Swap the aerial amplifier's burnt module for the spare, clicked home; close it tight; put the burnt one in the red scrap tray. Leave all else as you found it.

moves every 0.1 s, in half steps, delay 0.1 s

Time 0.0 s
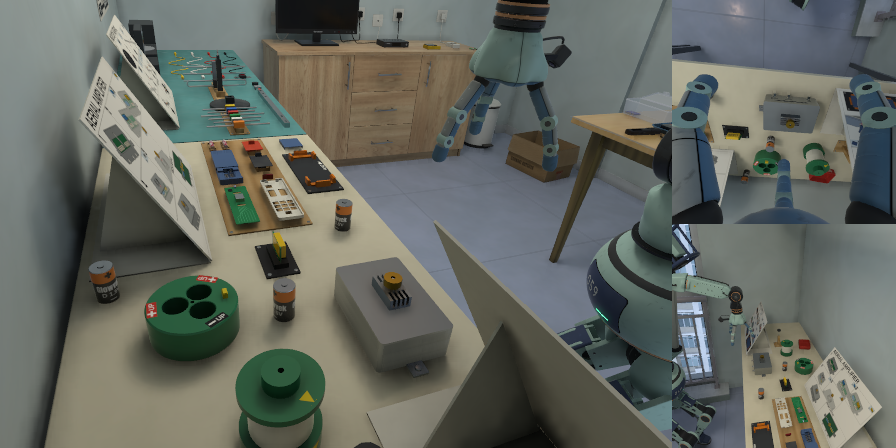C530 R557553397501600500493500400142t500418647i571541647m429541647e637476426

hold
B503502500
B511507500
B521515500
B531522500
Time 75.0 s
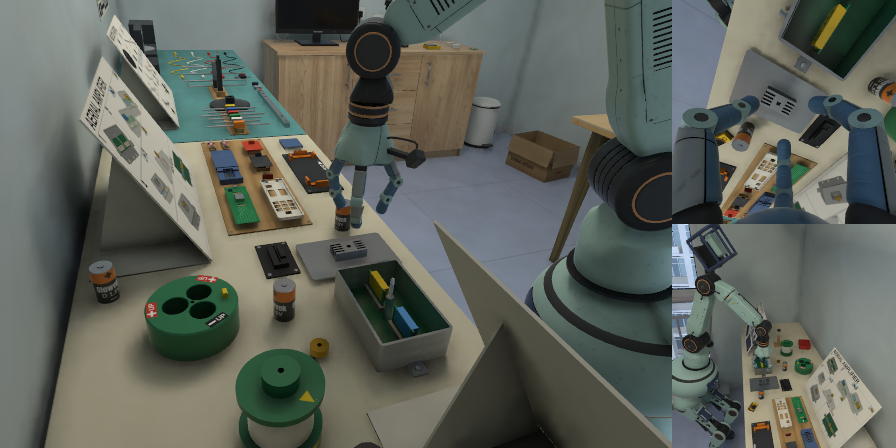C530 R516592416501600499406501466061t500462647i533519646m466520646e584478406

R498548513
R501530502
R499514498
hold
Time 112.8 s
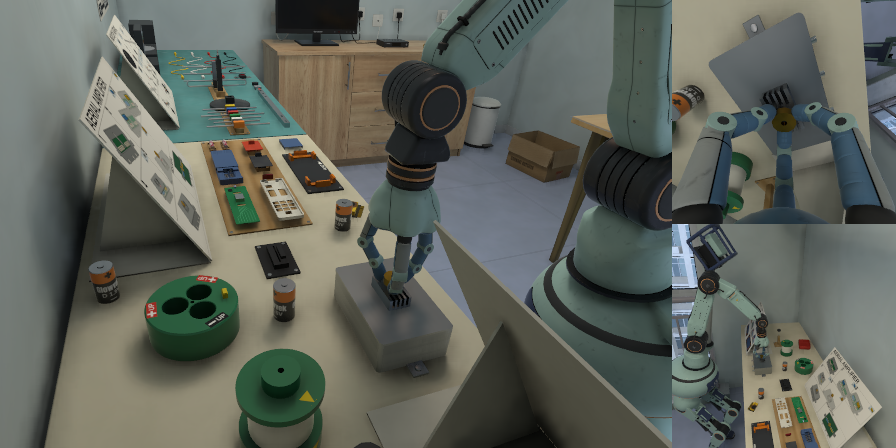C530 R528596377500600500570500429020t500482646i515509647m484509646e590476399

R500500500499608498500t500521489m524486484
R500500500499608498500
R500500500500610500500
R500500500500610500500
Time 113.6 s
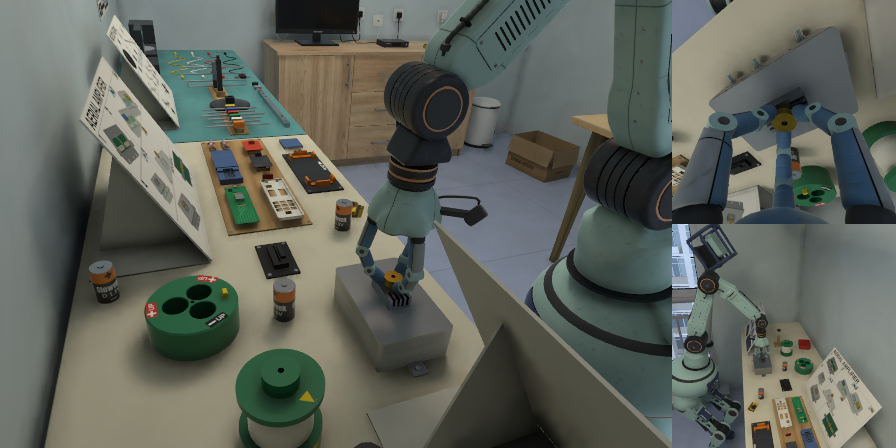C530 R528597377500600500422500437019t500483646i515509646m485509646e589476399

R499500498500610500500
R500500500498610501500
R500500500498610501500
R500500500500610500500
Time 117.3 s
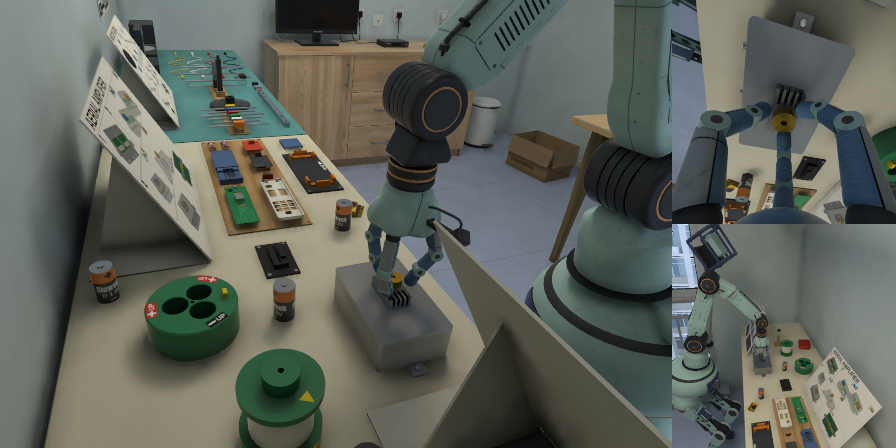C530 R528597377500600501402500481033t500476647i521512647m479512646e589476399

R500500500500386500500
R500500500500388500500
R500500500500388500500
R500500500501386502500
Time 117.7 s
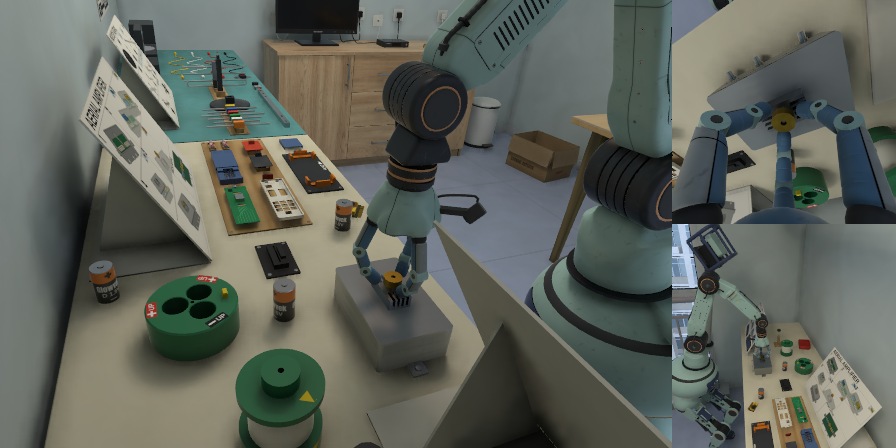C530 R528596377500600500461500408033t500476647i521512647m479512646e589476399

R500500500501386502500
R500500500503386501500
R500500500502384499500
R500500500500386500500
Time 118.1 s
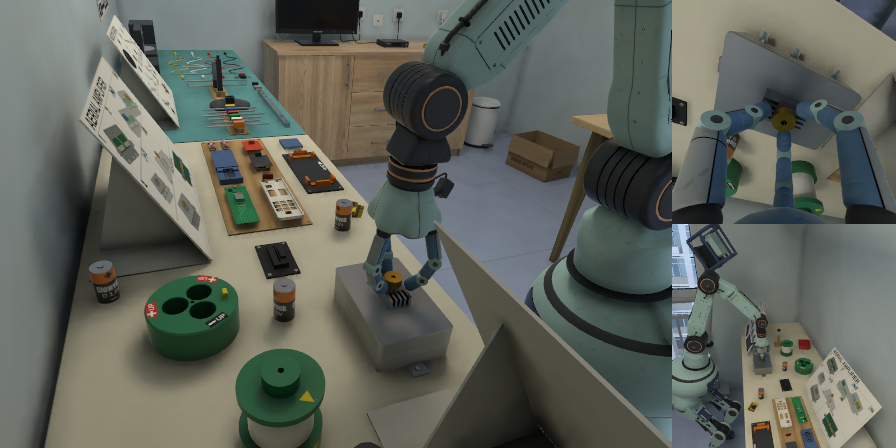C530 R528596377500600500546500411033t500476647i521512647m479512646e589476399

R500500500500386500500
R500500500501388502500
R500500500501384502500
R500500500500394500500
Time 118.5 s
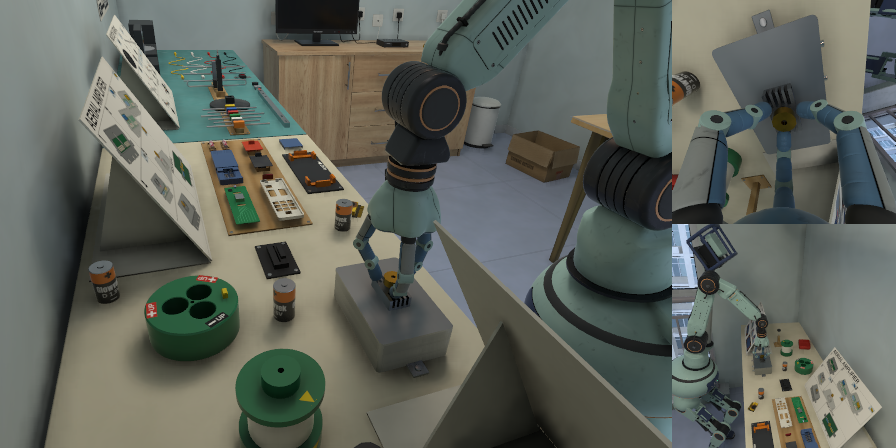C530 R528597377500600499597500477033t500476647i521512647m479512646e589476399

R500500500500434500500
R498500501500478500500
R500500500500496500500
hold
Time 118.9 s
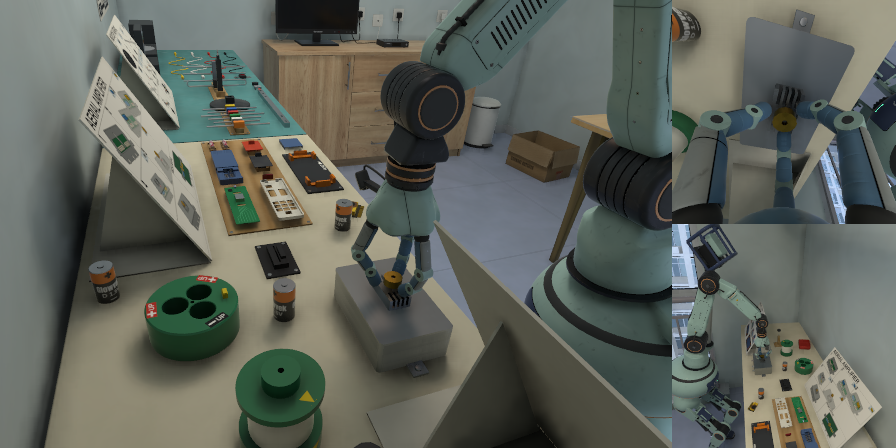C530 R528597377500600499600500507033t500476647i521512647m479512646e589476399

Rt500505500i495497500m504498500
R501500502500502500500
R501500502500506500500t500505500i495497500
R501498502500508500500t500505500i494497499m504498500
R500498500500512500500t500501500i499499499m504498500
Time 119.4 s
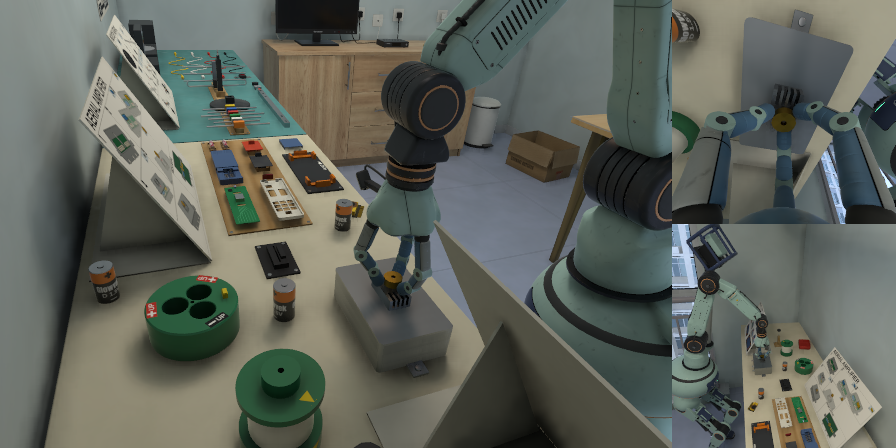C530 R528597377500600499600500504024t500480647i517510647m482510646e589476399

R500500500500532500500t500504498i494497497m504497498
R500500500500556500500t500512494i484491491m514491492
R500500500500582500500t500520490i476487485m521486486
R500500500500600500500t500517491i479489487m519488488
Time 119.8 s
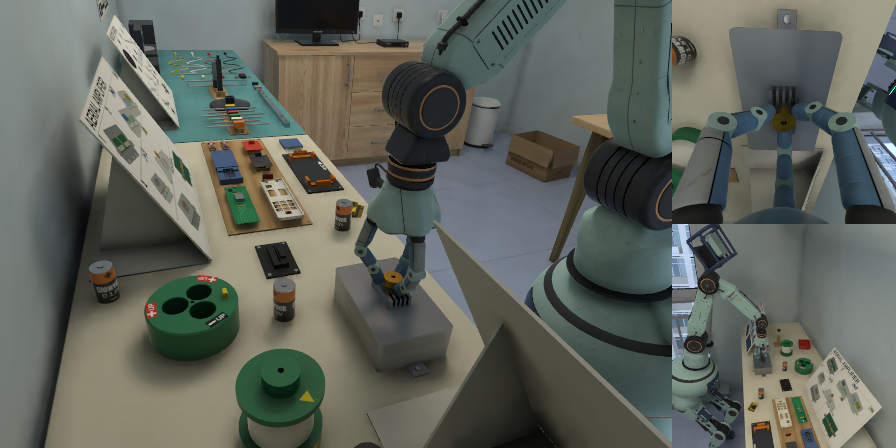C530 R528597377500600499596500472021t500481647i516509646m484510646e590476399

R500498500500608500500t500518491i477487486m520487487
R500498500500610500500t500520490i476485484m523485485
R500498500499610498500t500521489i475484483m524484484
R500498500497610499500
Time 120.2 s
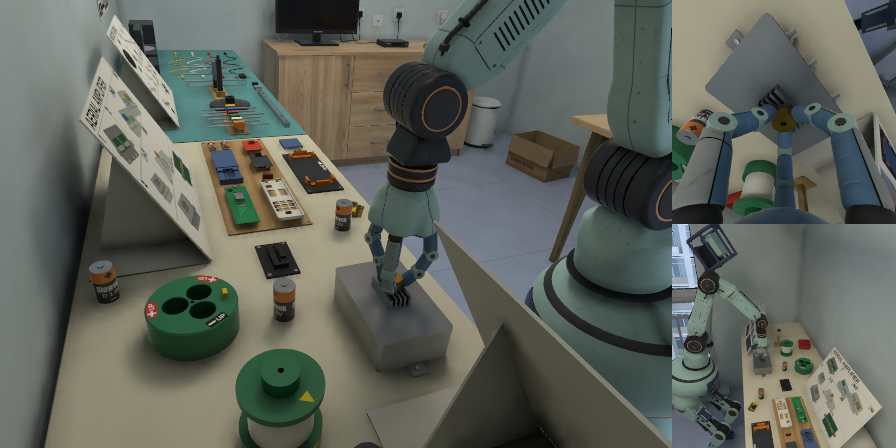C530 R528597377500600500546500411020t500482646i514509646m485510646e589476399

R500498500500610500500
R500498500500610500500
R501498502500610500500
R501498502498610501500
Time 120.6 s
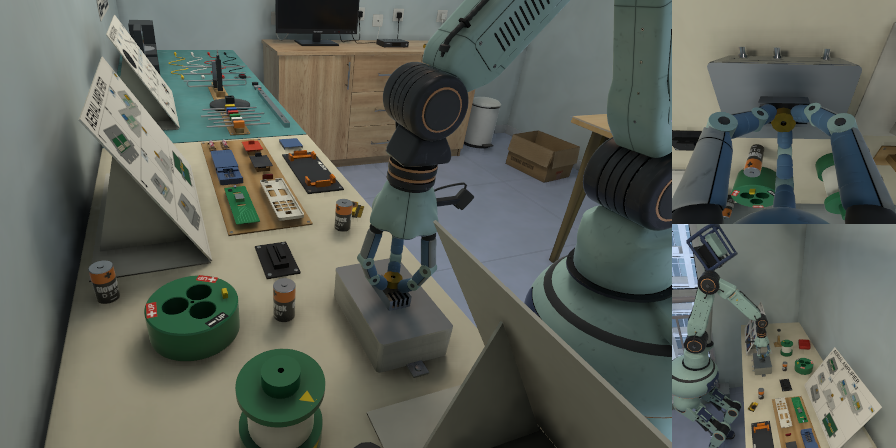C530 R528597377499600500465500406020t500482646i515509646m485510646e590476399

R501498502498610501500
R501498502499610498500
R500498500499610498500m522483484
R501498502500612500500
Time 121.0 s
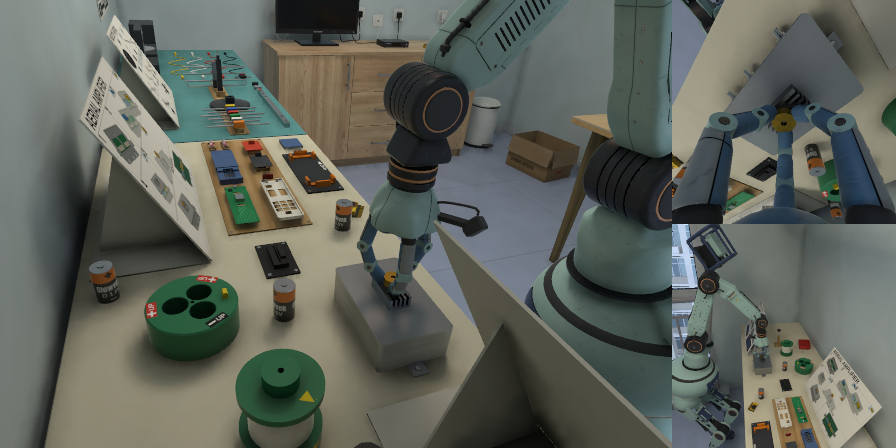C530 R528597377500600500407500464020t500482646i515509646m485510646e589476399

R501498502500608500500
R501498502498608501500
R501498502498610501500
R501498502500610500500
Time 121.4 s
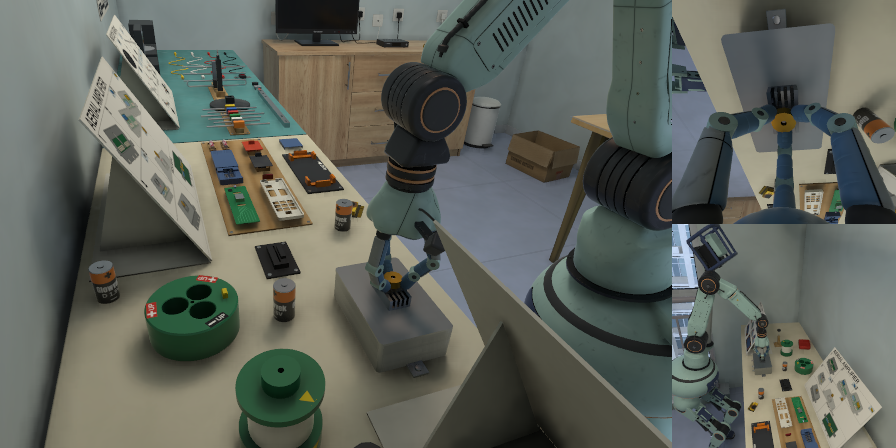C530 R528597377500600500410500545020t500482646i515509646m485510646e589476399

R500498500499610498500
R502498499500610500500
R503498501500610500500
R501498502500610500500
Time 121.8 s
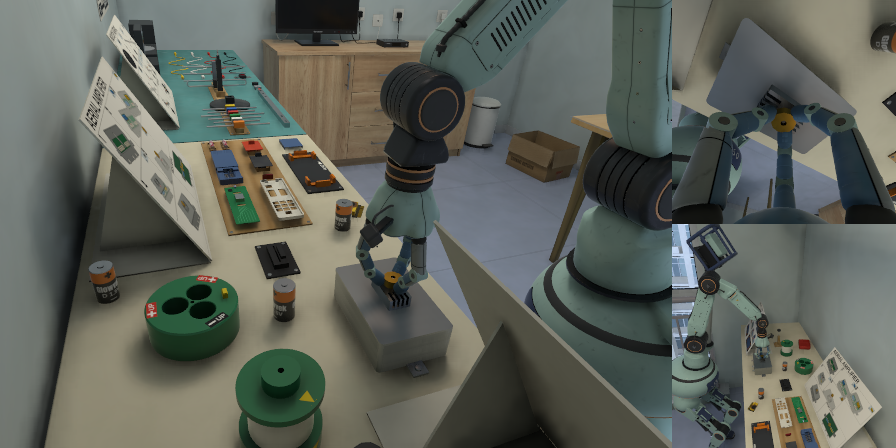C530 R528597377500600501473500596020t500482646i515509646m485510646e589476399

R500498500500610500500
R502498499498610501500
R502498499498610501500i476484483m522482483
R500498500500602500500
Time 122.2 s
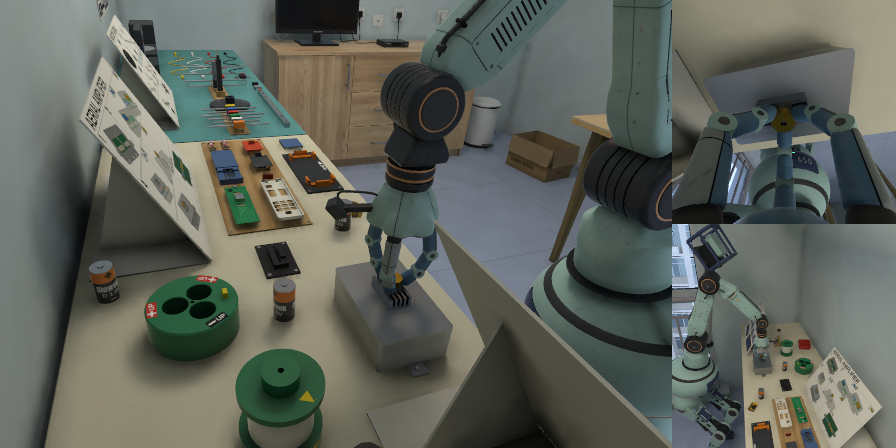C530 R528597377500600500554500584019t500482646i515509646m485510646e589476399

R500498500500564500500
hold
hold
hold
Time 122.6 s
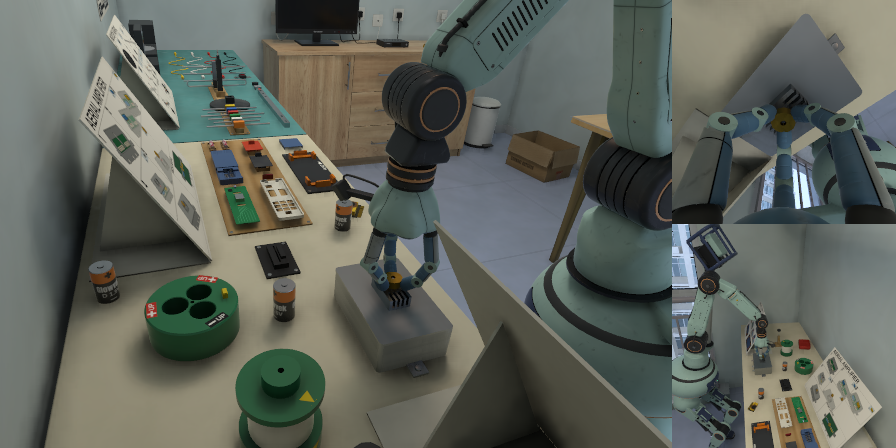C530 R528597377500600500582500558019t500482646i514509646m484509646e589476399

hold
hold
R500496500
Ri477483483
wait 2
Rt500511495i488491493m512491493
R500494500500496500500t500501500i499500500m501500500
R502494499500490500500t500498500i502501500m498501500
R501496497500482500500t500496500i503502500m497502500
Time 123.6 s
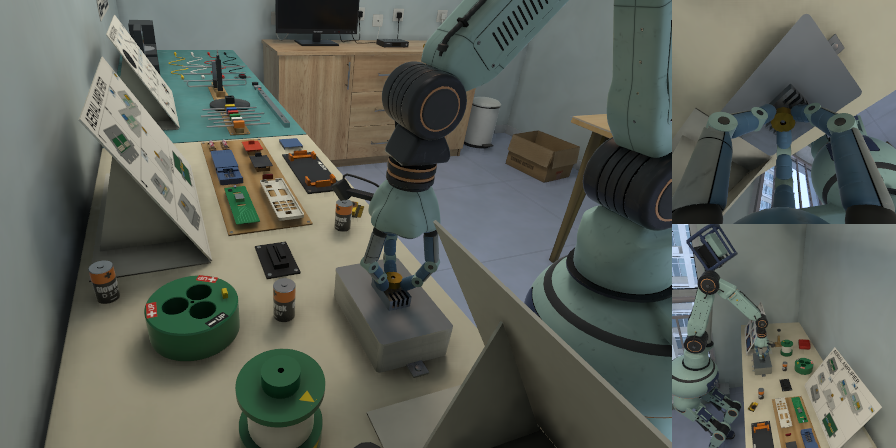C530 R528596377500600500580500560022t500481647i515510647m483510646e590476399

R502498499500448500500t500495499i505502499m496502499
R500500500502410499500i505502499m495502500
R500500500502394499500i505502500m498501501
R500500500500390500500i502501500m499501501
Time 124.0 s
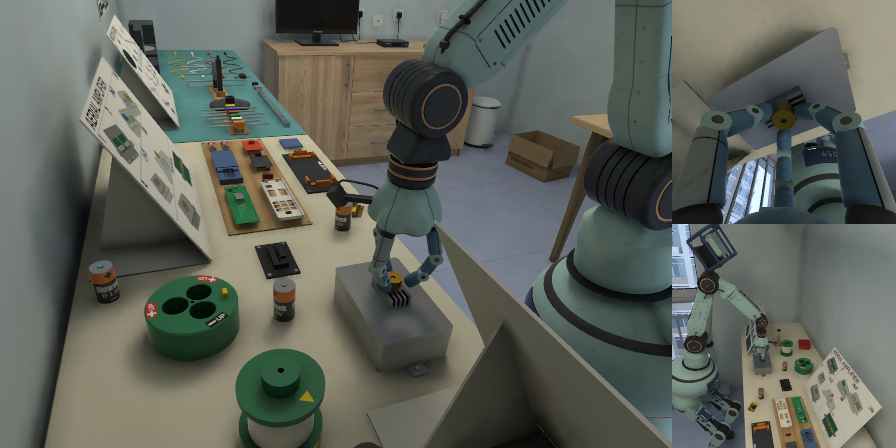C530 R528596377500600500543500590032t500476646i520512646m479512646e590476399

R500500500500392500500
R500500500500390500500
R500502500500390500500
R500500500500390500500
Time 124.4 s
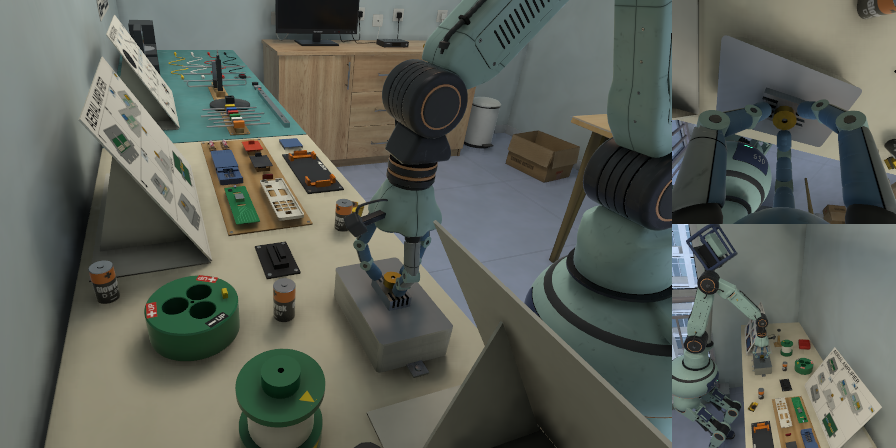C530 R528596377500600500461500592034t500475646i522513646m479513647e590476399

R500500500502392499500
R500500500501392502500
R500500500500390500500
R500500500502392499500
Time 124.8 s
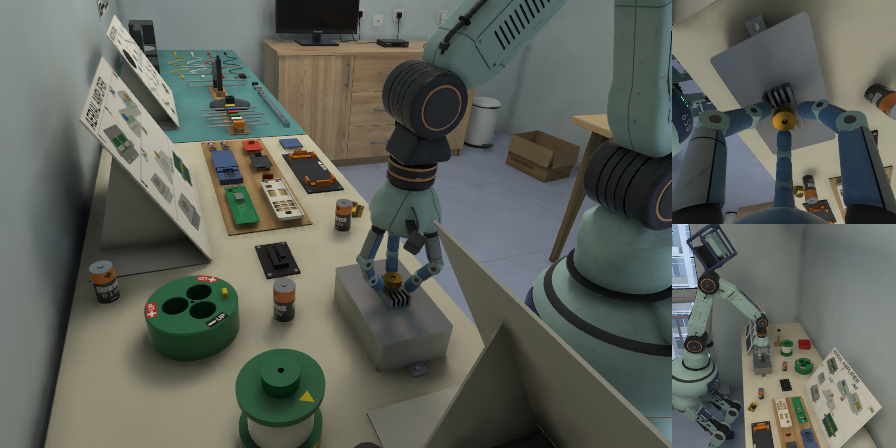C530 R528596377500600500406500533034t500475646i522513646m479513647e590476399

R500500500500392500500
R500500500500390500500
R500500500501390502500
R500500500501392502500
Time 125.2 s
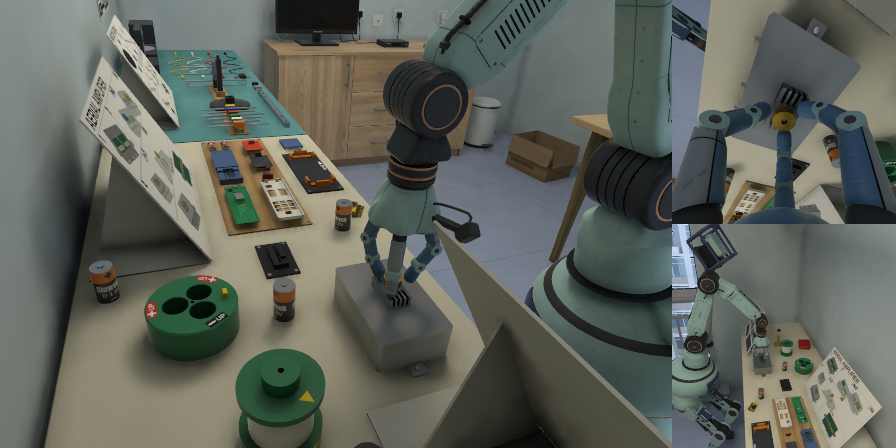C530 R528596377500600500412500452034t500475646i522513646m479513647e590476399

R500500500502392499500
R500500500502390499500
R500500500500390500500
R500500500500390500500
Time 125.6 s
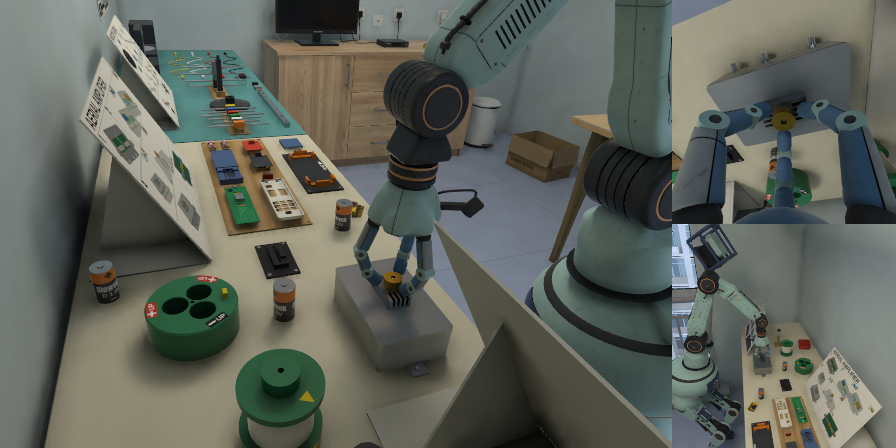C530 R528596377500600500476500403034t500475646i522513646m479513647e590476399

R500500500501390502500
R500500500501392502500
R500500500500392500500
R500500500502390499500
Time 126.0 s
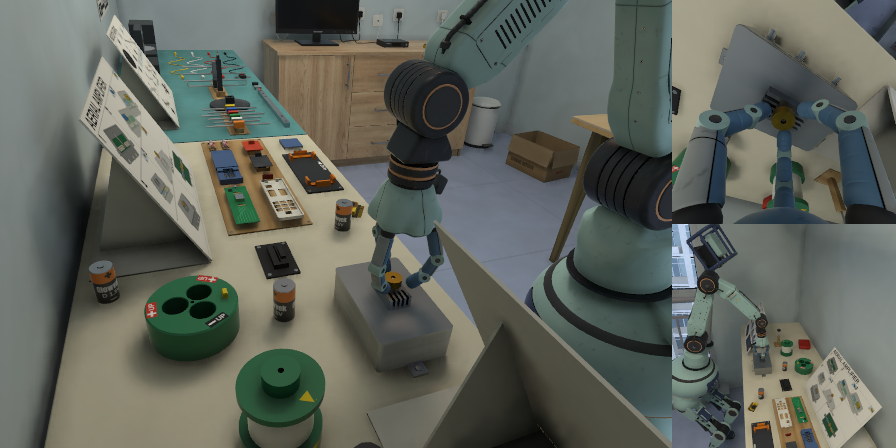C530 R528596377499600499547500411034t500475646i522513646m479513647e590476399

R500500500503392501500
R500500500501398502500
R500500500500438500500
R501500502500478500500
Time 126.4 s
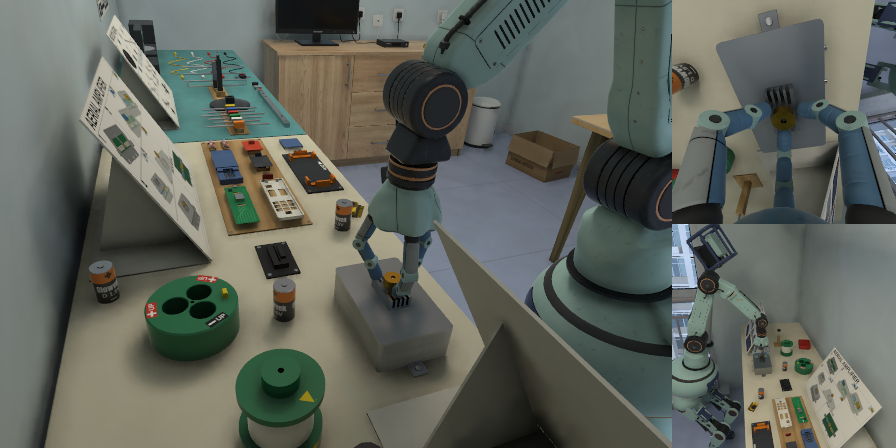C530 R528596377500600500598500479034t500475646i522513646m479513647e590476399

hold
R500500500
hold
hold
hold
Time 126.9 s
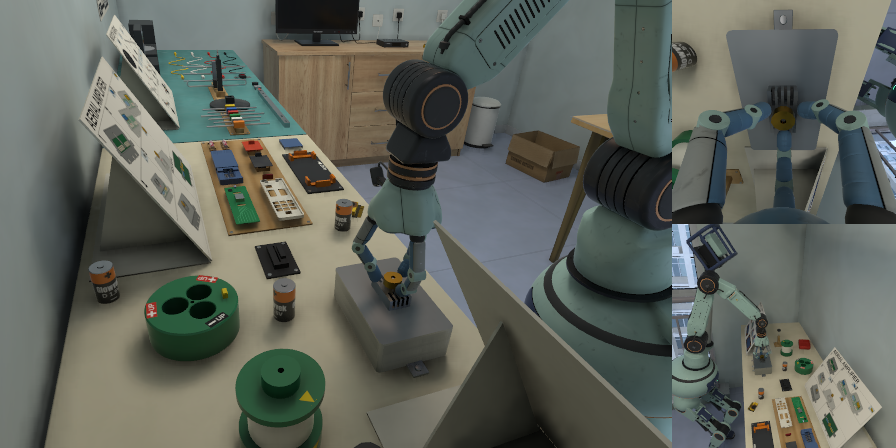C530 R528596377500600500598500482034t500475646i522513646m479513647e590476399

R500502500
hold
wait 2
R500500500500502500500t500504500i496498500m504497500
R500500500500504500500
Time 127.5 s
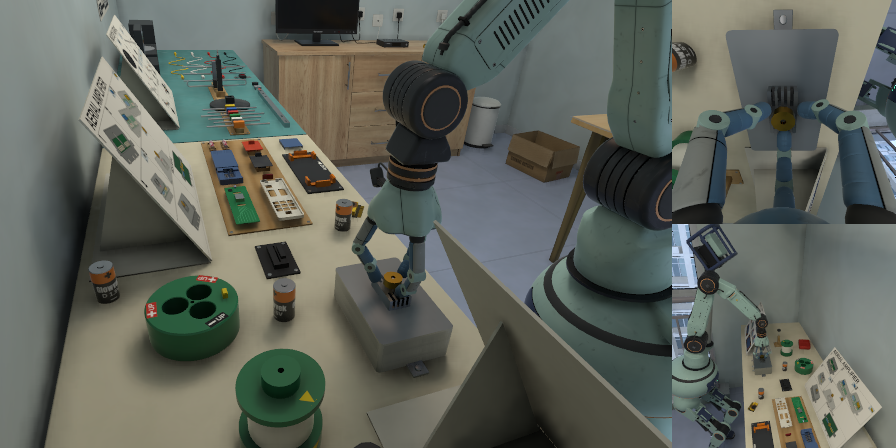C530 R528596377500600500598500482034t500475646i522513646m479513647e590476399

R499500498500506500500t500504500i496498500m505497500
R500500500500512500500t500504500i496497500m505497500
R500500500500532500500t500504500i496497500m505497500
R500500500500558500500t500499500m501500499
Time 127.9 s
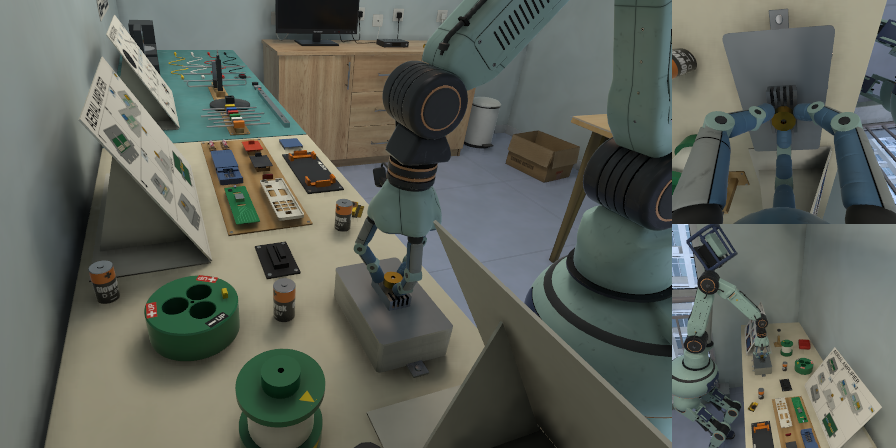C530 R528596377500600500595500469023t500480647i517510647m484510648e590476399

R500500500499584498500t500503499i496498498m506496497
R500500500497604499500t500512495i486492492m516490491
R498500501500616500500t500520490i477488485m524485484
R501500502500616500500t500522488i474487483m526483482
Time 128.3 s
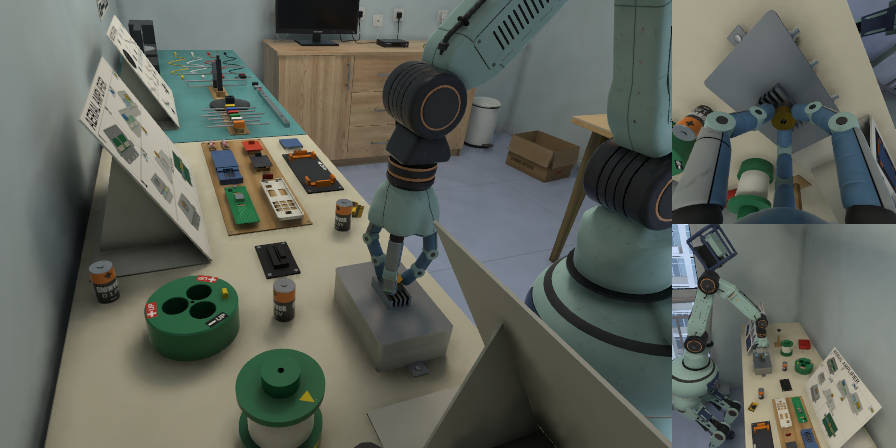C530 R528596377500600500549500413020t500481646i516508646m485509647e590476399

R501500502500616500500
R501500502500616500500t500520489
R502500499499616498500i475486483
R502498499497616499500
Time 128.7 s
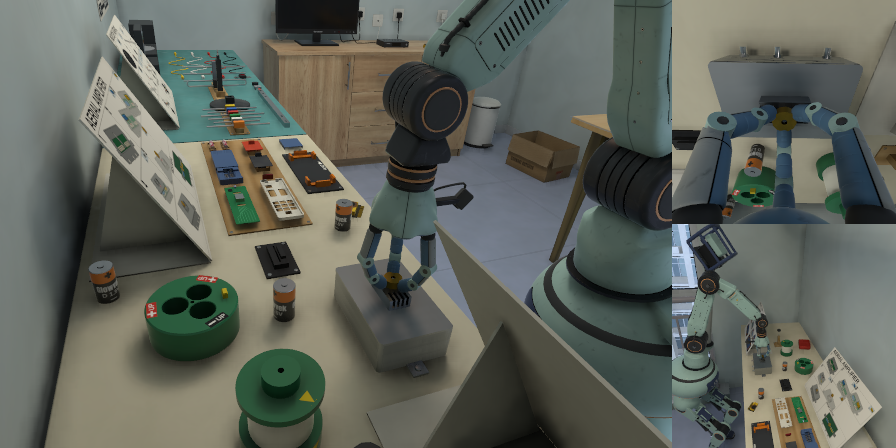C530 R528597377500600500464500407020t500482646i515509646m485508646e589476399

R502498499498616501500
R502500499500616500500
R502500499499616498500
R502498499499616498500
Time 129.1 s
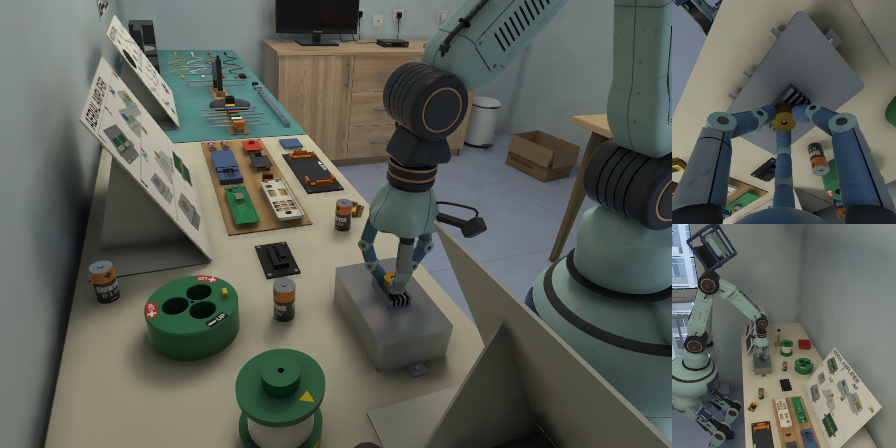C530 R528597377500600500405500469020t500482646i515509646m485508646e589476399

R502498499500616500500
R501500497500616500500
R499500498498616501500
R500498500498616501500
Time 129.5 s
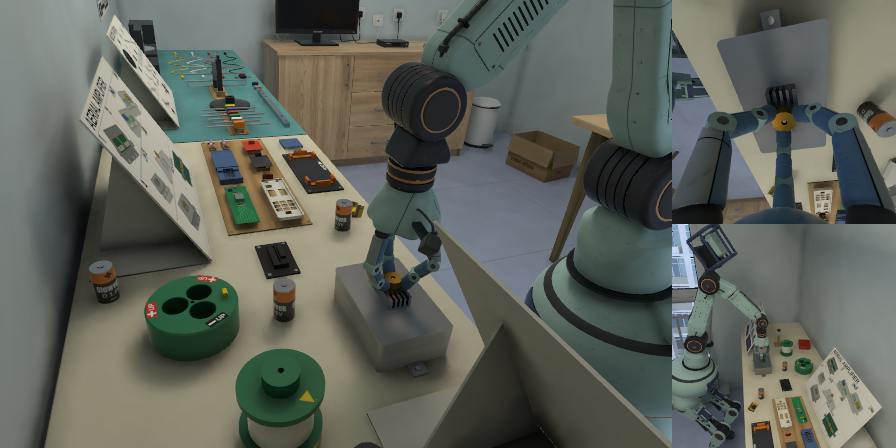C530 R528597377500600501416500553019t500482646i515509646m485508646e589476399

R500498500498614501500i476485483m527485482
R499500498500612500500
R499500498500602500500
R499500498498586501500
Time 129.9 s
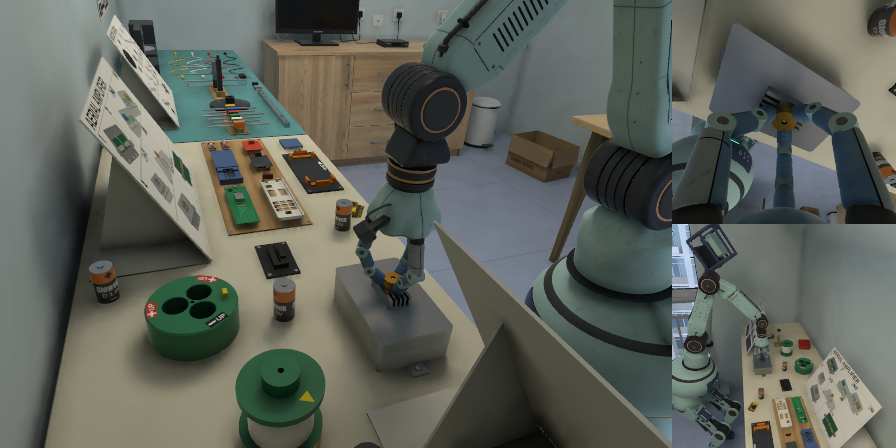C530 R528597377501600501482499598020t500482646i516508646m486509646e589476399

R500500500498580501500
R498500501500578500500
R497500499500580500500i473488483m523483483
R497500499498580501500
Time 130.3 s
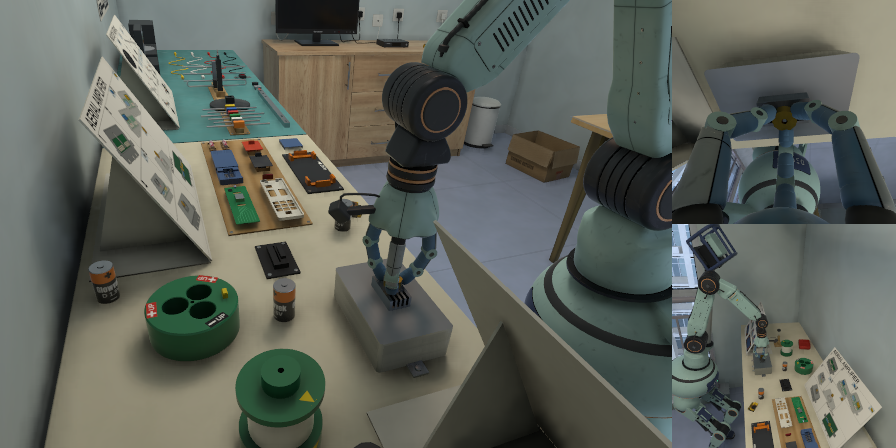C530 R528597377500600500541499591020t500482646i518505646m488512646e589476399

R498500501498580501500i471491483m521480484
R500498500500574500500t500516492i474496486m517478486
R500498500500544500500t500518491i471498485m517475484
R500500500500514500500t500519490i470499484m517473483
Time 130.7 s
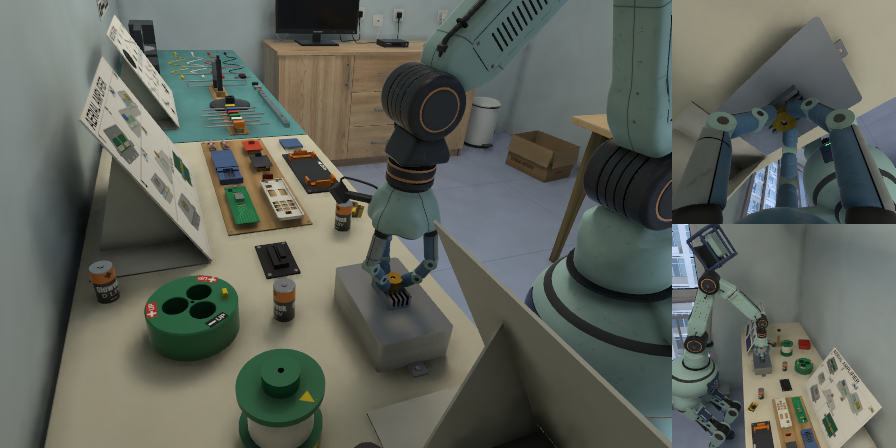C530 R528597377500600500579500561019t500483645i518502645m490514646e589476399

Ri469499484
R500498500500502500500i469500484m516472483
Rt500515493i475497488m515479487
Rt500505498i492499497m505493497
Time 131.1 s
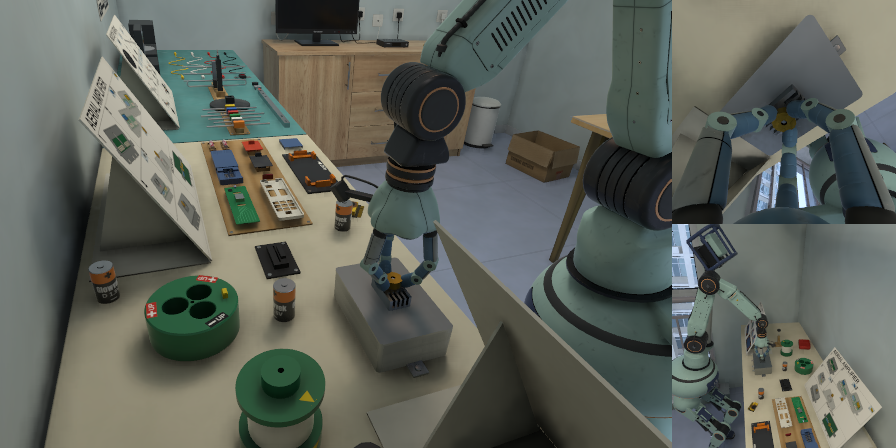C530 R528597377500600500580500560019t500483645i517502645m490514646e589476399

R500496500t500499500i501500500m500501500
R500494500t500497500i503502500m497502500
R500492500t500495500i504503500m496502500
R501478502t500488500i509509500m486503500
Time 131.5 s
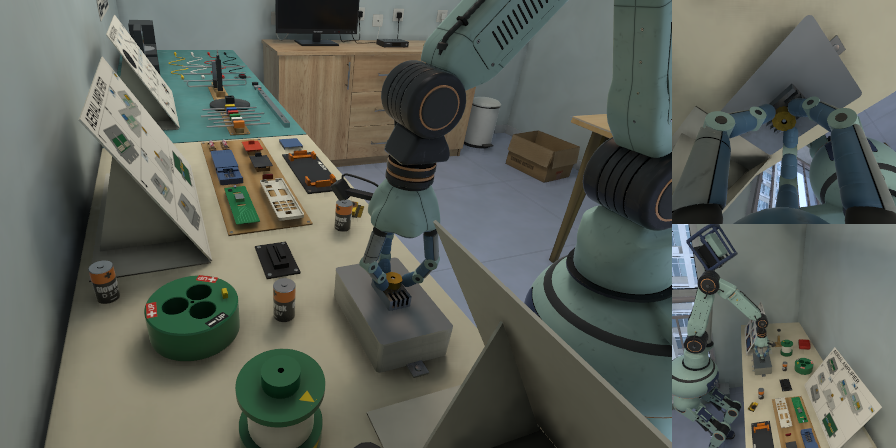C530 R528596377500600500580500560026t500479646i521503645m487516646e590476399

R501466506500498500500t500491501i507511501m486501501
R496468531500484500500i504509501m489499501
R493476560500464500500m495498500
R491488582502438499500i500502500
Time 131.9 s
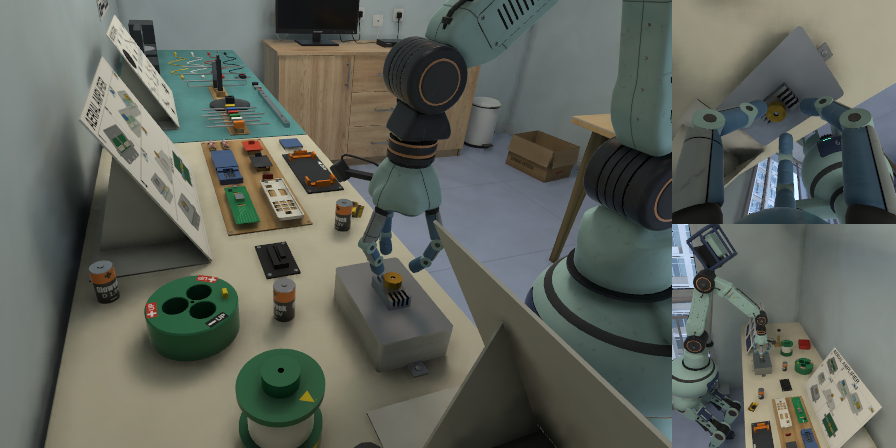C530 R527589384500600499572501570044t500470647i526514646m475516647e595475402

R490496592502416499500
R489500590503406501500i500501500
R489502583503404501500
R490500575503402501500
